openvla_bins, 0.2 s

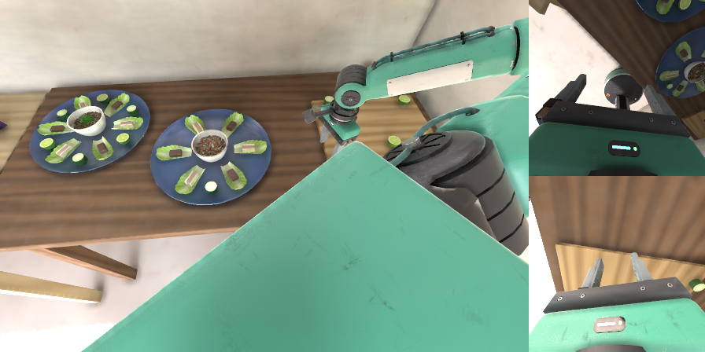R 194 -90 702, -1 52 85, -43 -77 47, 52. L -513 -37 366, 0 53 85, 76 -55 34, 110. Head -40 58. Camera 642, 0 -53 -85

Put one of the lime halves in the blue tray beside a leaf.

171 117 134 128 131 132 121 128 128 128 128 128 128 255 128 128
